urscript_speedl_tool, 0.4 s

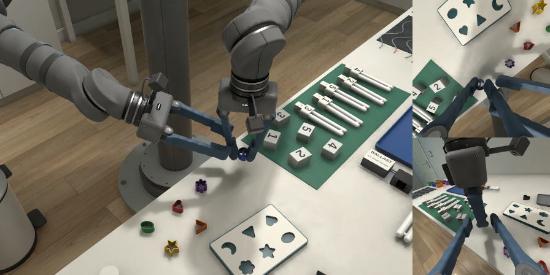R 33 529 534, 93 36 -12, -12 0 -99, 46. L 73 554 529, 0 100 0, -99 0 14, 16. Camera 1395, 0 70 72, 100 0 0

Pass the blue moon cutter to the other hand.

speedl(in_tool([0.001, 0.002, 0.030, 0.01, 0.00, 0.02]), a=5) # right
rq_move(160) # right
speedl(in_tool([0.000, 0.000, 0.000, 0.00, 0.00, 0.00]), a=5) # left
rq_move(230) # left
